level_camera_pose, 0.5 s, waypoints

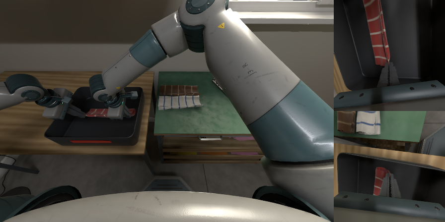R -208 491 352, 0 96 27, -1 27 -96, 3. L -458 490 353, -1 96 28, 0 28 -96, 3. Base. Head 0 52. Camera 553, 0 79 61, 100 0 0
R448623338500596527499527404003 L386623338499596528500528404003 B500500500 E500500

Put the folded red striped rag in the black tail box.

R448631332500594534500534406000 L385630332499594534500534406002 E501500
